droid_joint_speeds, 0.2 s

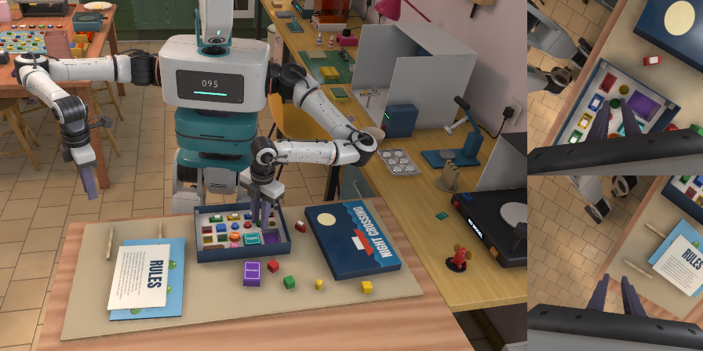R joints 105 60 -99 109 -82 92 -81, 431 -290 152, 0 0 -100, 78 63 0, 28. L joints 61 47 -68 122 73 -100 34, 371 186 41, 0 0 -100, 57 82 0, 24. Torso joints 352. Base. Camera 1299 240 931, -79 -4 -61, -9 99 5

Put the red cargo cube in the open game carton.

[0.00, 0.00, 0.00, 0.00, 0.00, 0.00, 0.00, 0.78, 0.17, -0.01, 0.13, -0.02, 0.22, -0.17, -0.01, 0.81, 0.000, 0.000, 0.000, 0.00]
